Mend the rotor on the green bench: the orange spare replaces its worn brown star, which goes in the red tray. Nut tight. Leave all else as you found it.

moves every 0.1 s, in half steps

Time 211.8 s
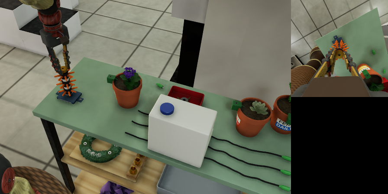C545 R417686479500600500579500561029e414559391

R501496496500608500500
R501496496500608500500
R501496496500606500500
R499496498500606500500
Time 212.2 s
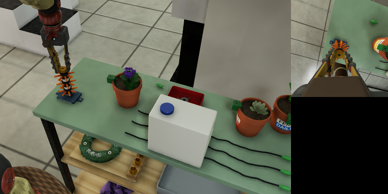C545 R417686479500600500599500485029e415559391

R499496498499606498500
R499496498499606498500
R499496498501608497500
R499496498502608499500
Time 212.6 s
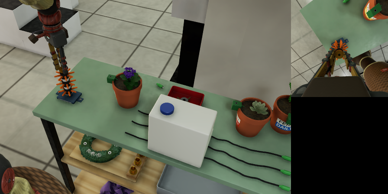C545 R417686479500600500557500418029e414559391

R501496497500606500500
R501496497500606500500
R499496498502606499500
R499496498499606498500
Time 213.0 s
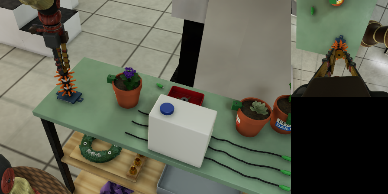C545 R417686479500600500480500402029e414559391

R499496498499608498500
R501496497502608499500
R501496497502606499500
R501496497500606500500
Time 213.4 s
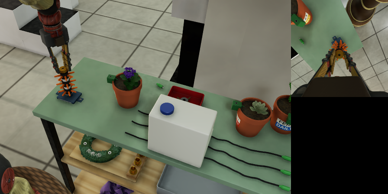C545 R417686479500600500415500447029e414559391

R501496497499600498500
R501496497499562498500
R501496496500522500500
hold
